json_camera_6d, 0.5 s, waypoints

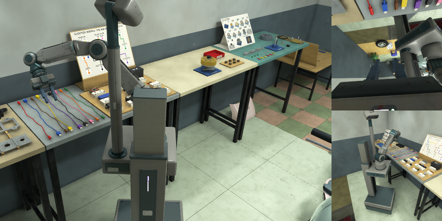R -562 -55 1522, 45 88 -14, 77 -31 56, 33. Base. Camera 1808, 4 -86 -50
{"arm": {"position": [-0.562, -0.055, 1.522], "rotation": [-0.447, 0.360, 0.819, 0.772, -0.308, 0.557], "gripper": 0.033}, "base": [0.000, 0.000, 0.000]}

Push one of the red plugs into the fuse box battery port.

{"arm": {"position": [-0.604, -0.044, 1.518], "rotation": [-0.446, 0.372, 0.814, 0.774, -0.296, 0.560], "gripper": 0.028}, "base": [0.000, 0.000, 0.000]}
